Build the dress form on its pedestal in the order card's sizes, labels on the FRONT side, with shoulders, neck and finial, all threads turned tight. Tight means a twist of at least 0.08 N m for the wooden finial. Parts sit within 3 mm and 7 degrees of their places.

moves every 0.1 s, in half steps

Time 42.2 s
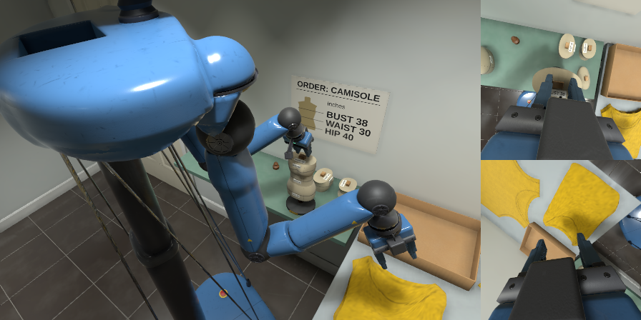C537 R582667355537593495407536490063e495658368 L546667477530588536578499438033e459653460

L575476450485492497500
L591494437479490495500
L594512433474488493500
L585540442479486495500
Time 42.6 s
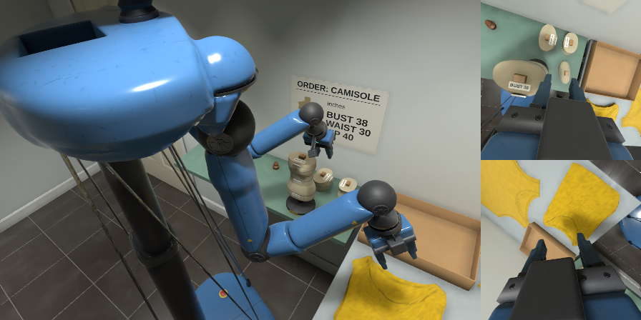C537 R582667355537593495407536490063e495658368 L565666464531592525582488445037e475646457

L570566452489486497500
L549588468501482502500
L529600483511480508500
L514602493516482510500
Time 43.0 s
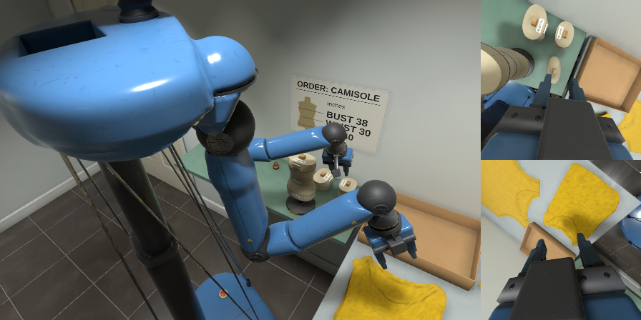C537 R582667355537593495407536490063e495658368 L577684457524593529590490457037e484639453

L506596499517484511500
L500578500514488509500
L498558501506494503500
L496534502
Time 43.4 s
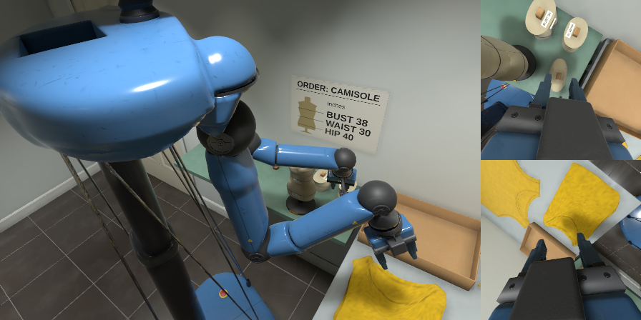C537 R582667355537593495407536490063e495658368 L578701457515591540594500465037e492632449

L496512502
hold
hold
hold
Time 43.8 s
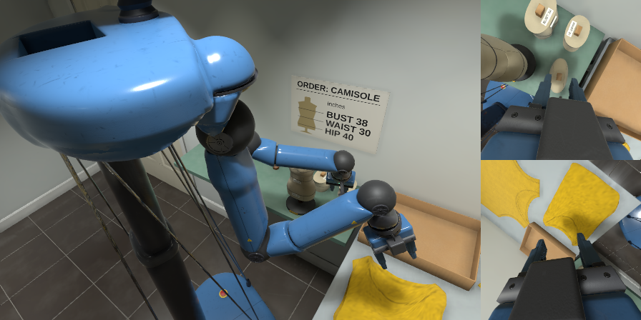C537 R582667355537593495407536490063e495658368 L577703457515591539594499465037e492632449

hold
L502500499
L502500499
hold
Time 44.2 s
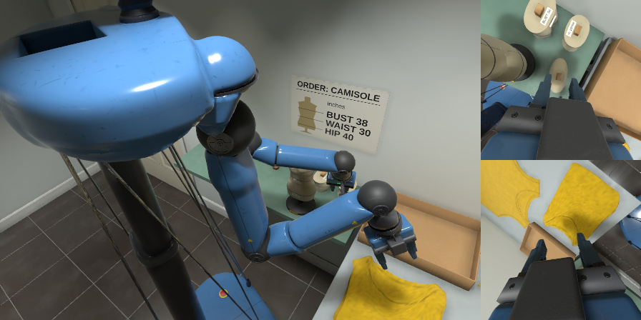C537 R582667355537593495407536490063e495658368 L578703457515591539593500464037e492632449

hold
R500502500 L499502498
R500512500e500514500 L499512498e502510499
R500528500e500530500 L500528500e502528499
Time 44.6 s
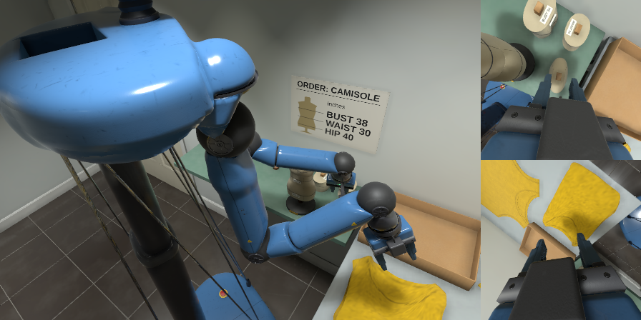C537 R582669355537593495407536490063e495659368 L578705457515591539593500465037e492633449

R500544500e498540501 L500544500e502538499
R500552500e494542501 L502552499e505536497
R500548500e494542501 L502548499e504536498
R500540500e498540501 L500540500e500540500
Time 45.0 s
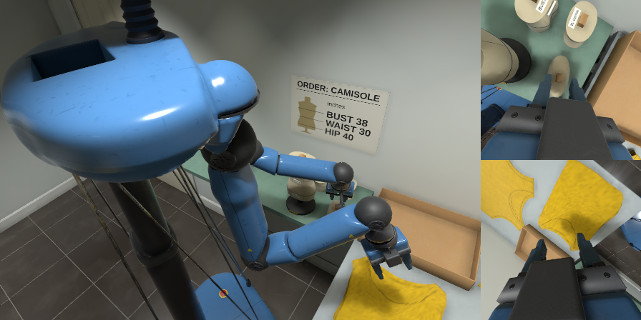C537 R582680355537593495407536490063e494668368 L578716457515591539594500465037e493641449

R498536501e502540499 L498536501e498542501
R498536501e502540499 L498536501e500542500
R500532500e504540500 L498534501e498542501
R500520500e508536498 L500522500e496540500
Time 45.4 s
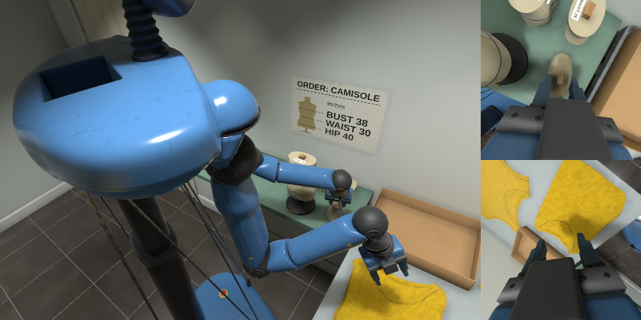C537 R582687355537593495407536490063e495676368 L578723457515591539593500464037e493650449

R500508500
L500500500
hold
hold
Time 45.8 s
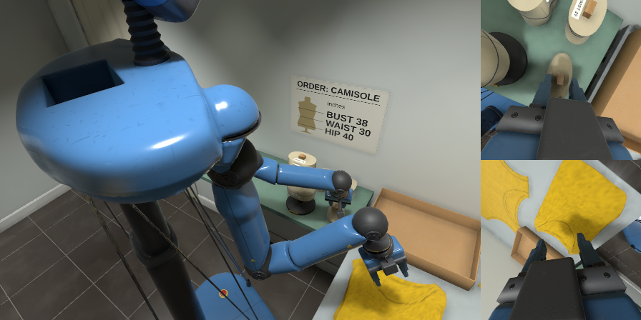C537 R582688355537593495407536490063e496679368 L578724457515591539593500464037e492653449

hold
L502510504500498500500
L505522509
L504524512
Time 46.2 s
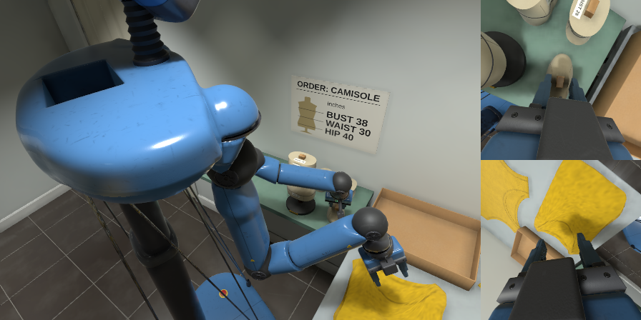C537 R582688355537593495407536490063e495679368 L578727458515591540594500465037e494651449

L502518508
L500508504
hold
L498502501
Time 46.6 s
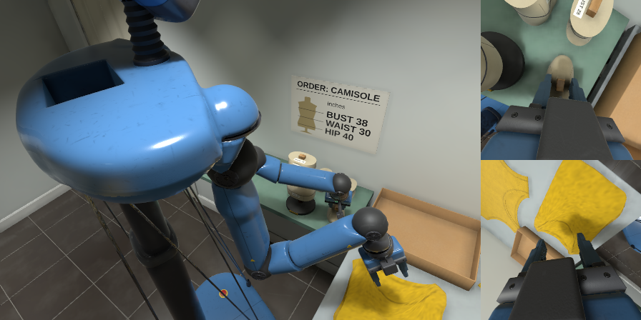C537 R582688355537593495407536490063e495679368 L578729459515591539594499465037e495650450

L500500500500498500469
hold
hold
hold
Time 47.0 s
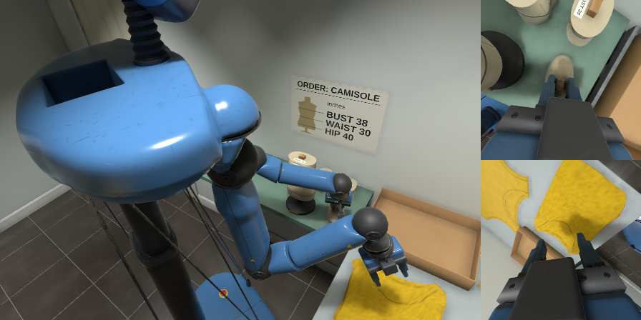C537 R582688355537593495407536490063e495679368 L578729459515591540594500466018e495650449

hold
hold
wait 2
L502476495
L503450489500504500500
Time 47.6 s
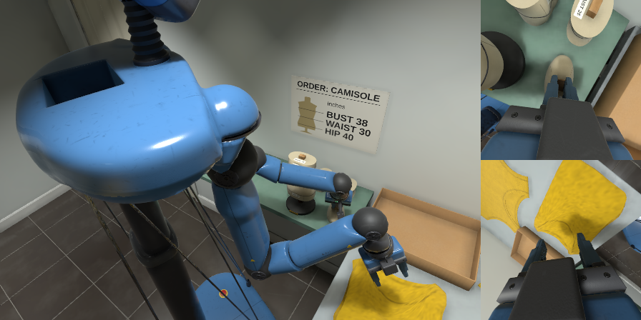C537 R582688355537593495407536490063e495679368 L579727459515591540594500466015e495650449

L507432474500518500500
L511426460503534501500
L512430458503546501500
L512440462500550500500
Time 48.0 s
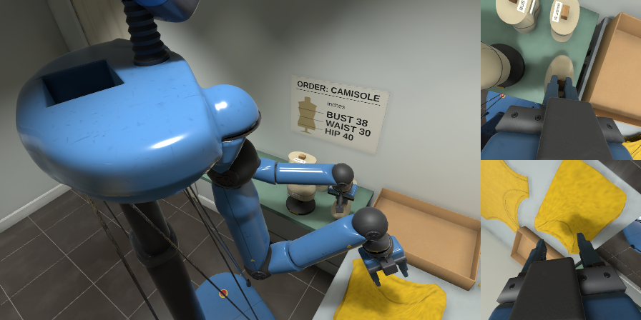C537 R582688355537593495407536490063e496679368 L581712451523590536584500445015e489655448

L513444464500550500500
L513444464502550499500
L512444462500552500500
L510444463500552500500
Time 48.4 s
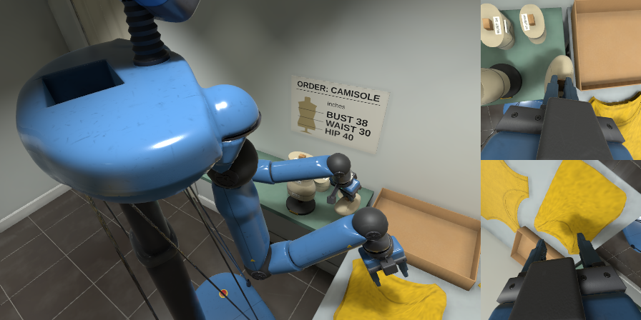C537 R582688355537593495407536490063e495679368 L584699443536590524556500417015e486658448

L510444463500552500500
L509444461500552500500
L511444460500552500500
L509444461500550500500
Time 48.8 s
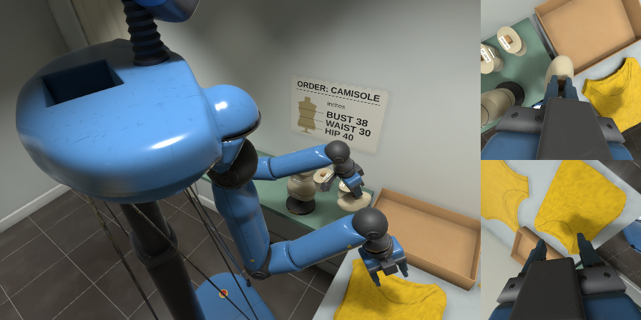C537 R582688355537593495407536490063e495679368 L586687435542590508519500402015e487657448

L509444461500550500500
L509444461500552500500
L507444462500552500500
L505442461500552500500
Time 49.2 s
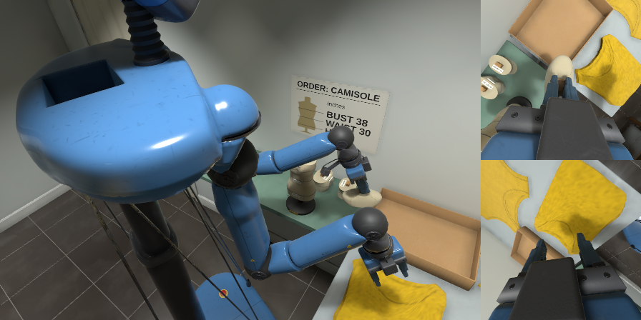C537 R582688355537593495407536490063e495679368 L588674426542590492480500402015e492653447

L506440459500550500500
L507440461499544498500
L507446465499530498500
L504458473500514500500
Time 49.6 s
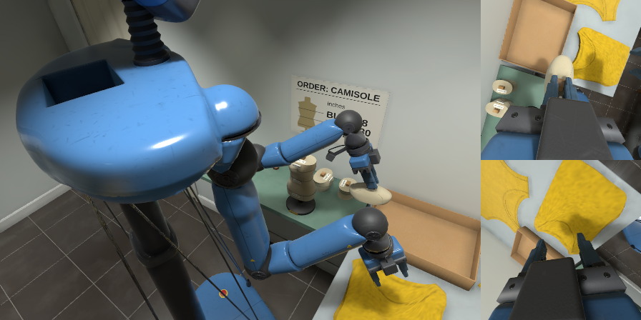C537 R582688355537593495407536490063e495679368 L590662418538590479450500413015e498646446

L502476486500506500500
L500492496
hold
hold
hold
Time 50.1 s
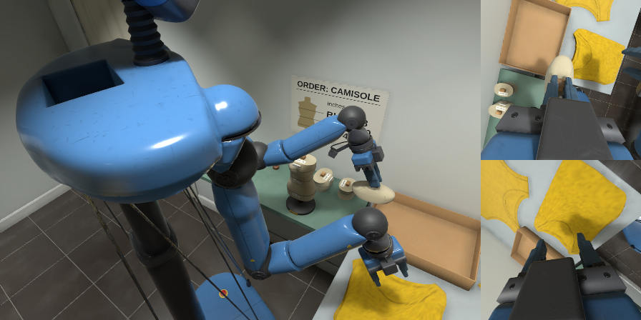C537 R582688355537593495407536490063e495679368 L590659416538590478448500415015e500644445

hold
L497498499
hold
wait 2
B499502500
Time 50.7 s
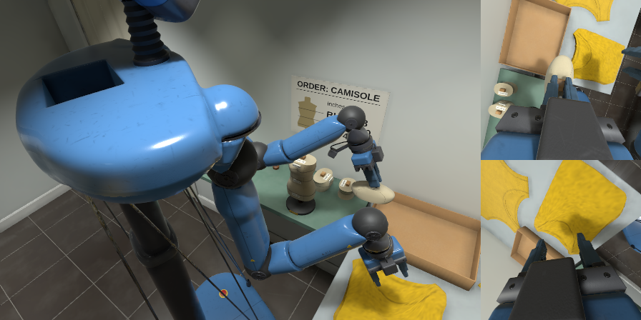C537 R582688355537593495407536490063e495679368 L590659416538590478448500415015e499644445

B496508500
B493518500
B489527500
B485535500
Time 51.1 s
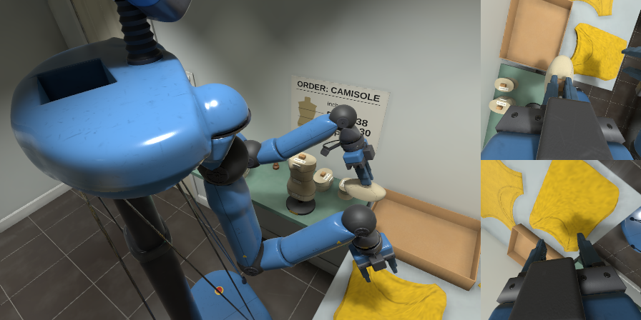C537 R575688360537593495407536490063e489679373 L583659421537590478448501415015e493644449

B483542500
B481547500
B480549500
B479550500
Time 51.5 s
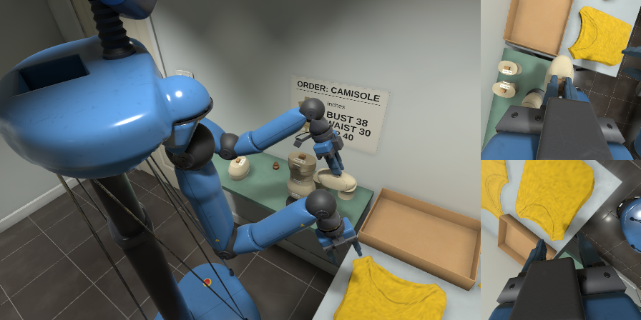C537 R556688374537593495407536490063e472679385 L564659435538590478448500415015e476644462

B480549500
B481546501
B483542501
B486535500
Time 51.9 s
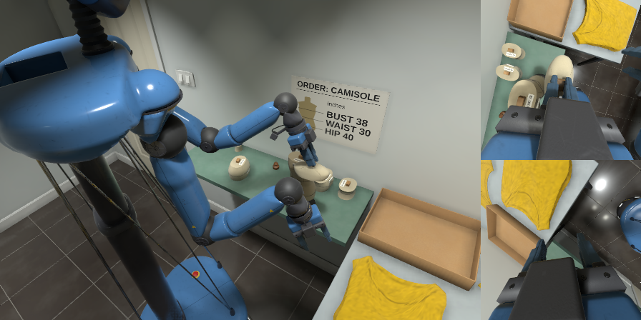C537 R538687387537593494407537490063e454679399 L546658448538590478448500415015e458644475

B489527500
R504504495 B492519500
B496510500
hold
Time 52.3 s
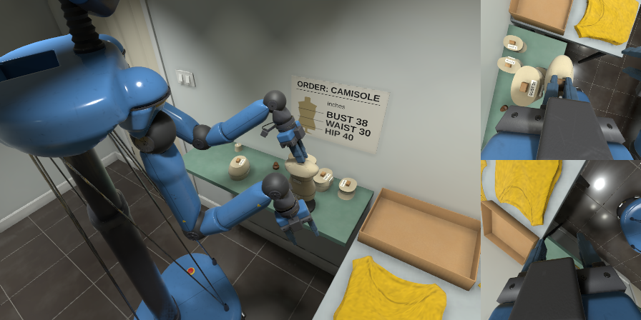C537 R532687392537593494408537490063e446679404 L540658453538590478448500415015e450644481

hold
L505490504
L501478515
L499478521500502500500
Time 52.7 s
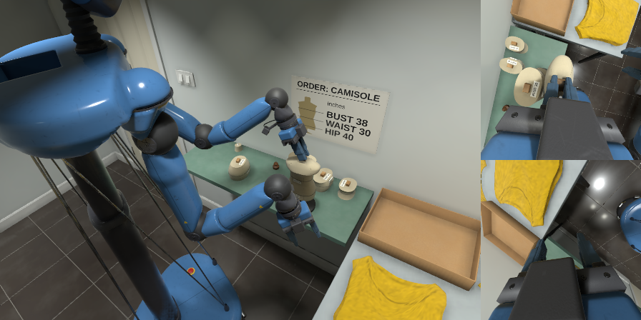C537 R533688391537593495407536490063e446679404 L541656454537590478448500415015e451643482

L500486522
L502492517500502500500
L504496512
hold
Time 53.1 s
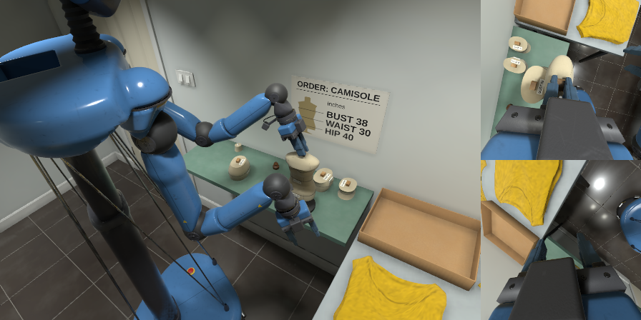C537 R533688392537593495407536490063e446679404 L541655458537590477447500415015e452642484

hold
hold
hold
hold
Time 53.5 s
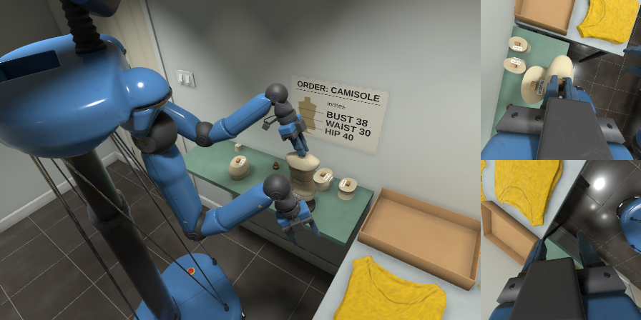C537 R533688391537593495407536490063e446679404 L541655457537590477447500415015e452642484

hold
L500500500
hold
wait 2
L498498501
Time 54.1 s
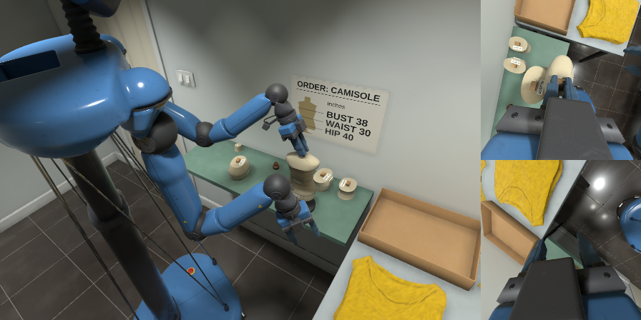C537 R533688391537593495407536490063e446679404 L542655457537590477447500415015e452642484

L496498502
hold
hold
hold
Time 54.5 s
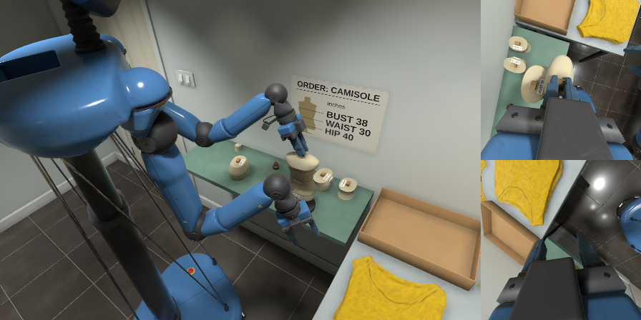C537 R533688391537593495407536490063e446679404 L541655458537590477447500415015e452642484

L506500524500504500500
L511500546500508500500
L513502559497510499500
L513504559500512500500
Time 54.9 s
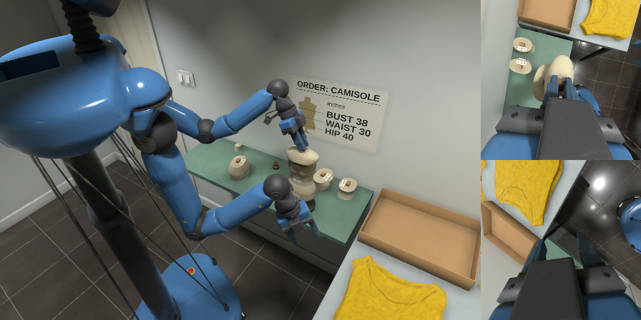C537 R533688391537593495407536490063e446679404 L543655468536590474442500419015e453642489

L511506551500510500500
L509506538500506500500
L503512523
L500516509
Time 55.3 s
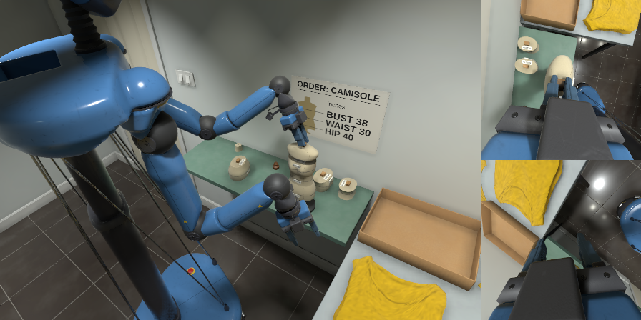C537 R533688392537593495407536490063e446679404 L545658475534590473438500421015e454641494

L499520503
L501520502
L501520502
L500516500
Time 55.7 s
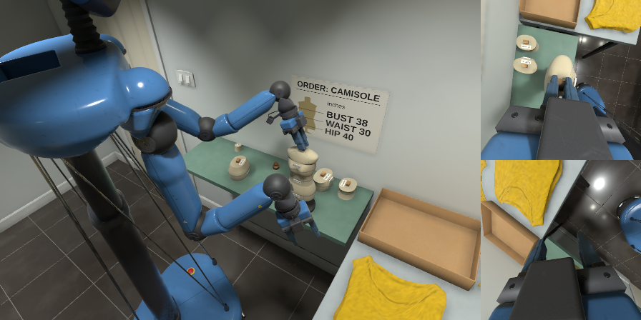C537 R533688391537593495407536490063e446679404 L545662475534590473438500421015e452643494

L498508501
hold
L500504500
hold
L500504500499502498510
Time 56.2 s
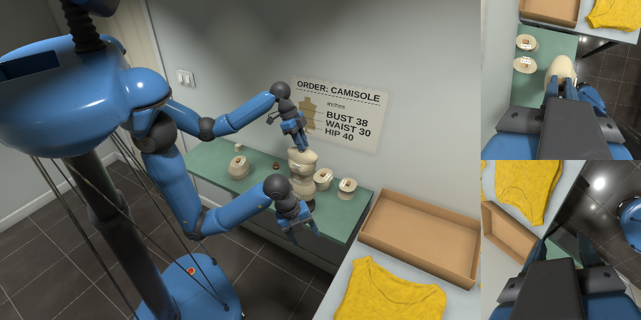C537 R533688391537593495407536490063e446679404 L545662475534590473438500421015e452643494

hold
L500502500
L500500500
L500496500
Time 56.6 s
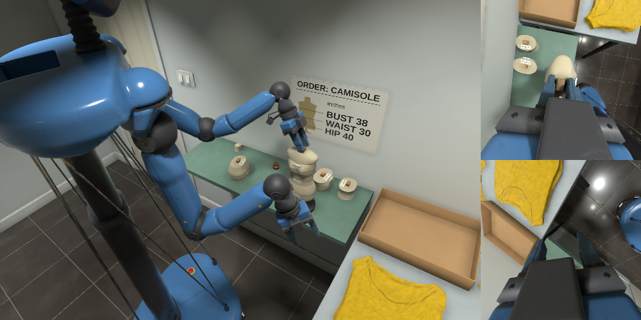C537 R533688392537593495407536490063e446679404 L545662475535590473438500422025e452643494

hold
hold
L490484512500500500533
L478472532503498501500
L463480562504492500500
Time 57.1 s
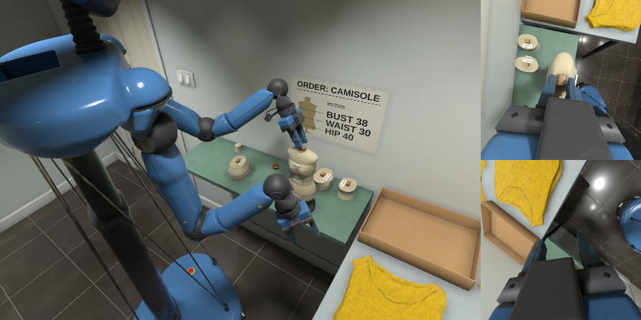C537 R533688391537593495407536490063e446679404 L543659478535590474438501421025e452644496

L447500589505486502500
L440520601508476503500
L440536601512468501500
L443548598512464501500
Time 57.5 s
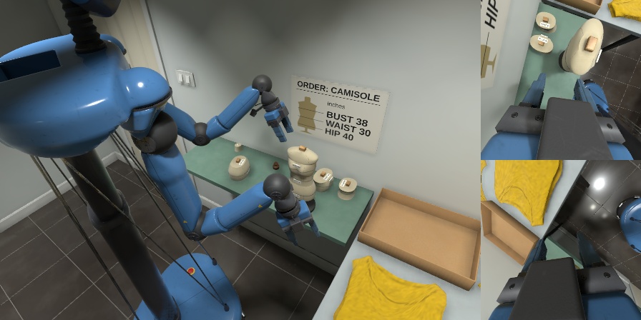C537 R533688392537593495407536490063e446679404 L530663499538591485453506412058e442654502

L445554594512462501500
L445558594509462500500
L445562594506462499500
L444562592504464498500
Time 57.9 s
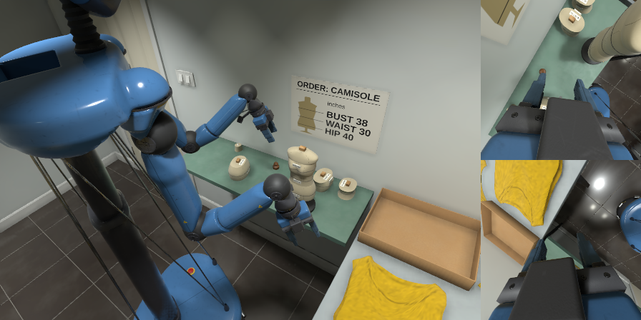C537 R533688391537593495407536490063e446679404 L517675519540592502479511403058e428665506

L445562589502464499500
L446562587498464501500
L446562587496466500500
L446562587496466500500
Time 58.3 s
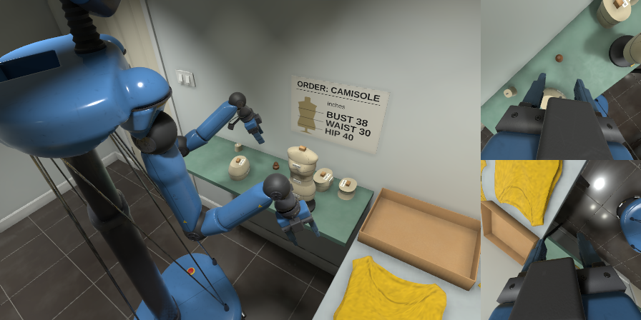C537 R533688391537593495407536490063e446679404 L505689539539592511506510401058e415671509

L443562586496466500500
L443560586495466498500
L446560587494466497500
L446562587495466496500
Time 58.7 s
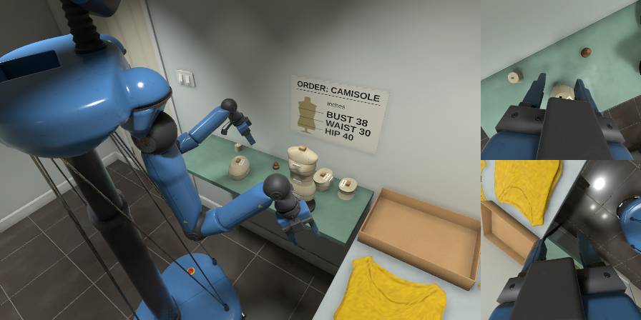C537 R533688391537593495407536490063e446679404 L492703558536592517532505405058e405675511

L446562587497466495500
L446560587500466491500
L446560587502468490500
L449558583503474492500
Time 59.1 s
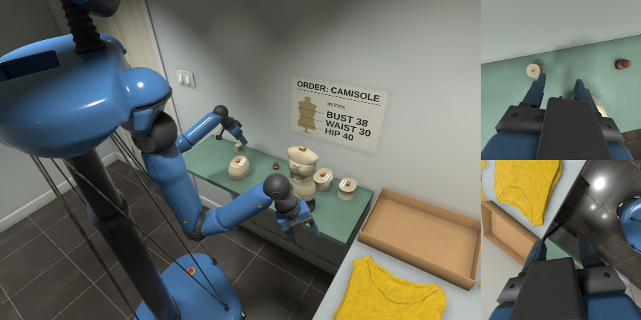C537 R533688391537593495407536490063e446679404 L480717577536590525555501416058e398676512

L454556576503482492500
L466548556502490495500
L480534535502496499500
L491516518
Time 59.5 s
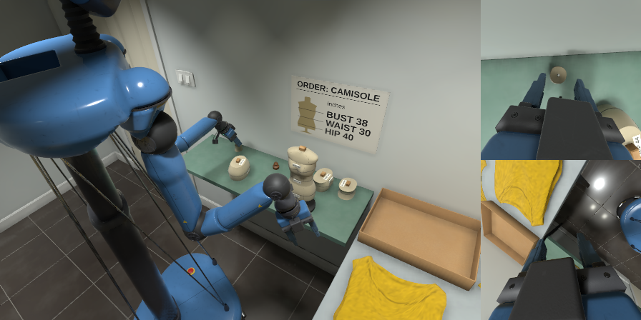C537 R533688392537593495407536490063e446679404 L472727589537588529562499422058e396676514

L497504504
hold
hold
hold
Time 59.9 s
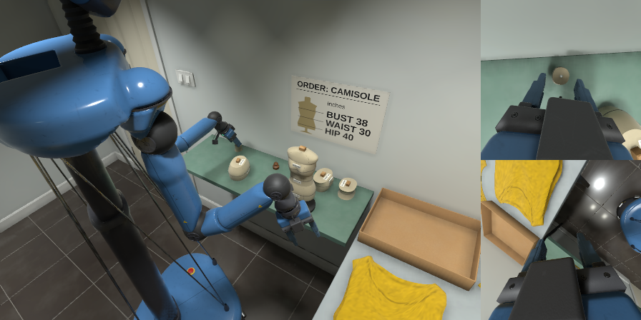C537 R533688391537593495407536490063e446679404 L472728590537588529562500422058e395676514

L506514503500502500500
L513526507500504500500
L515530508
L514528509
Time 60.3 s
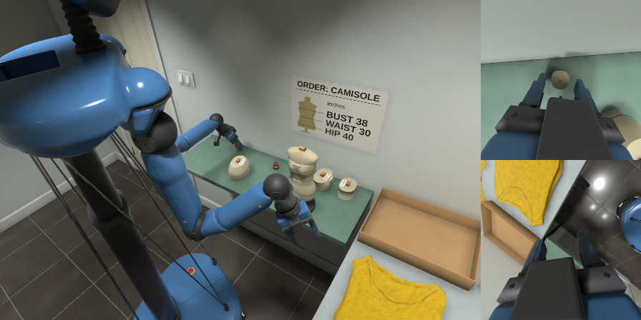C537 R533688392537593495407536490063e446679404 L474733591537588528561500421058e397676516

L510522506
L506514503
L504506503
hold
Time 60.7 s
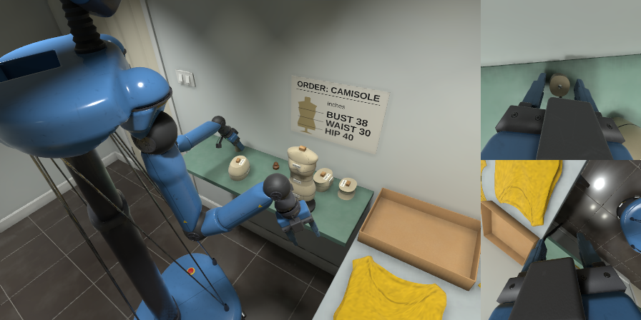C537 R533688391537593495407536490063e446679404 L475736592537588528561500421058e399675518

hold
L500498500500500500466
hold
hold
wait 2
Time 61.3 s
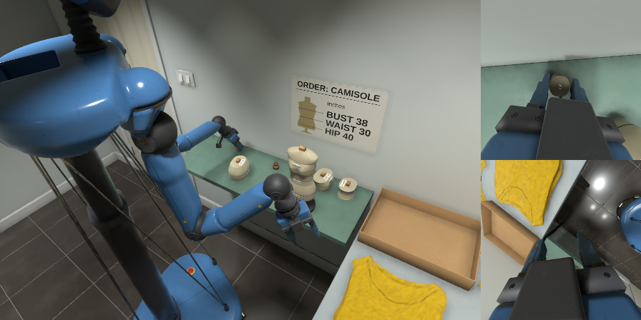C537 R533688391537593495407536490063e446679404 L475736592537588528561500421037e399675518

hold
hold
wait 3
L503476492
L510452481500502500500
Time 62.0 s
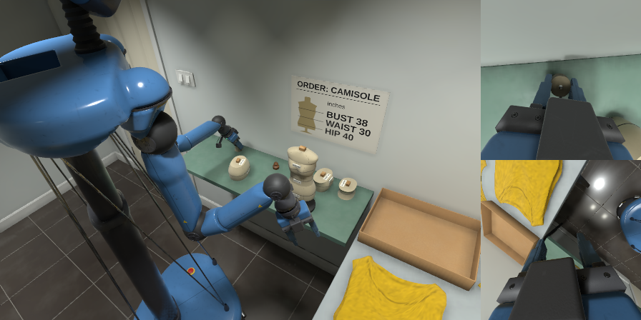C537 R533688392537593495407536490063e446679404 L476734592537588528561500421036e399675517

L524438456500506500500
L539434432500510500500
L546430420500518500500
L549430416500524500500
